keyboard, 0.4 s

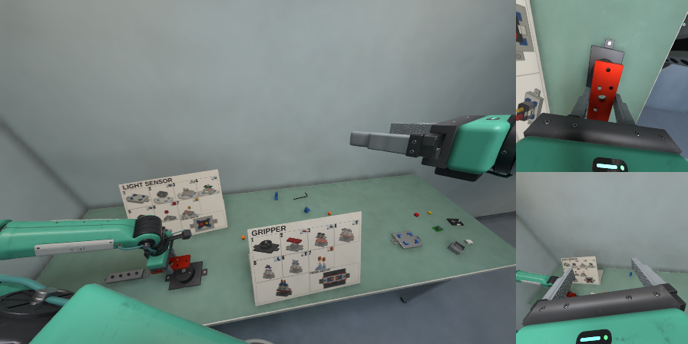R 201 131 257, -51 32 80, 86 11 51, 110. L -316 655 270, 0 100 -1, 17 -1 -99, 44. Base. Head 15 40. Camera 1637, 0 64 77, 100 0 0

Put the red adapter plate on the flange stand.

L> a9 f24 s5 x10
